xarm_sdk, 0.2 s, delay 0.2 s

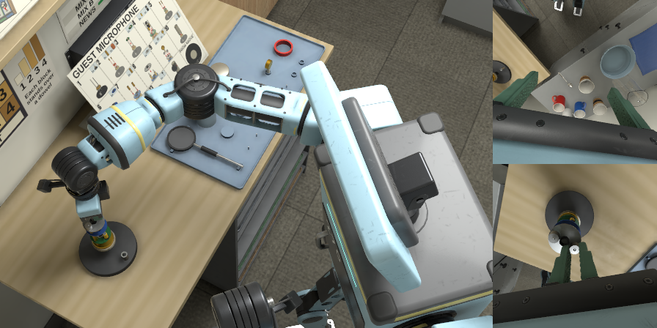R 579 -293 203, 0 0 -100, -1 -100 0, 14. L 336 144 454, 0 0 -100, 0 100 0, 110. Base. Camera 388 359 1464, -12 -48 -87, -97 24 1
right.set_servo_cartesian([579.0, -292.8, 202.6, 179.8, 0.1, -0.5])
right.set_gripper_position(111)
left.set_servo_cartesian([336.1, 143.9, 454.0, -179.9, 0.0, -180.0])
left.set_gripper_position(850)
base.move(0.0, 0.0, 0.0)

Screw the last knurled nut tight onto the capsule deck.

right.set_servo_cartesian([580.0, -292.9, 201.5, 179.8, 0.1, -17.5])
right.set_gripper_position(2)
left.set_servo_cartesian([336.3, 143.8, 454.2, -179.9, 0.0, -180.0])
base.move(0.1, 0.0, 0.0)
